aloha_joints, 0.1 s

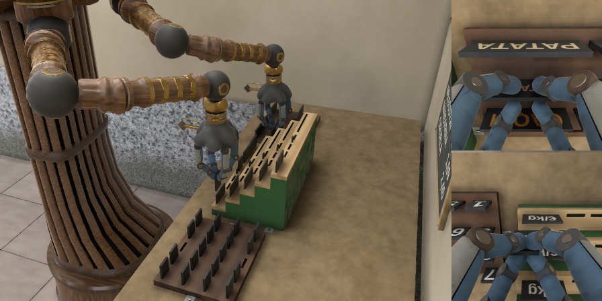R joints 59 90 -101 113 85 -80 14, 620 -302 140, 0 -1 -100, 76 64 0, 6, tips 0 -13 177, 12 -2 177, -2 13 177, -14 1 176. L joints -50 86 107 101 -79 -72 -104, 696 213 60, 7 0 -100, -64 77 -5, 28, tips 0 24 179, 23 0 178, 0 -24 179, -24 0 179. Torso joints 335. Base. Camera 972 -1360 880, -25 82 -51, 96 29 -1
[-0.866, 1.498, 1.867, 1.756, -1.375, -1.256, -1.809, 0.14, 0.000, 0.024, 0.179, 0.023, 0.000, 0.178, 0.000, -0.024, 0.179, -0.024, 0.000, 0.179, 1.032, 1.574, -1.759, 1.977, 1.487, -1.399, 0.252, 0.03, 0.000, -0.013, 0.177, 0.012, -0.002, 0.177, -0.002, 0.013, 0.177, -0.014, 0.001, 0.176, 0.335, 0.000, 0.000, 0.000]

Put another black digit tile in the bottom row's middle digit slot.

[-0.868, 1.499, 1.866, 1.757, -1.376, -1.255, -1.809, 0.14, 0.000, 0.024, 0.179, 0.023, 0.000, 0.179, 0.000, -0.024, 0.179, -0.024, 0.000, 0.178, 0.958, 1.548, -1.755, 2.006, 1.468, -1.415, 0.356, 0.00, -0.001, 0.001, 0.168, -0.007, 0.005, 0.165, 0.005, -0.007, 0.164, 0.005, -0.007, 0.164, 0.335, 0.000, 0.000, 0.000]
